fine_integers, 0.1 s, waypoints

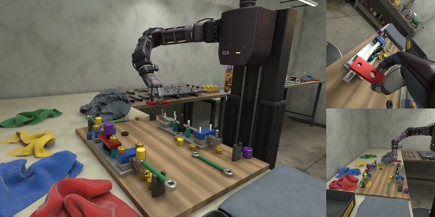R 410 -141 136, 1 0 -100, -2 100 0, 29, tips 13 18 104, 20 59 105, 5 59 105, -8 34 48, -18 34 44. Base. Camera 879 545 319, -58 -78 -25, -81 59 3
41039,-14119,13598,-324,31361,-46,2870,1252,1776,10434,2003,5890,10547,532,5921,10498,-788,3420,4810,-1780,3397,4367,0,0,0

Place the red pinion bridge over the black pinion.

40149,-8376,13804,-9199,29993,-35,1492,1464,3970,9762,1879,4832,10297,450,4912,10126,-791,3446,4754,-1784,3511,4253,-4,-1,-2
